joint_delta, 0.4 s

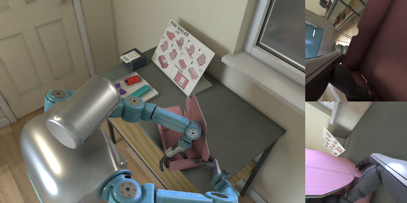R joints 82 39 -132 65 -142 -56 -29, 510 -147 61, -31 95 8, 83 31 -47, 87, tips 17 -3 125, 21 98 125, 5 99 125. L joints 79 -21 -91 35 102 -98 -165, 411 -112 27, -6 -38 -92, 83 -54 17, 92, tips 27 5 124, 21 -90 125, 4 -113 124. Torso joints 284. Base. Camera -59 -551 1173, 41 54 -74, 80 -61 0

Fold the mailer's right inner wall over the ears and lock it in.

R522546518623534629454486t499499500i500499500m500490502 L498493498483499496477497t492499501i500505500m500501499 B500500500
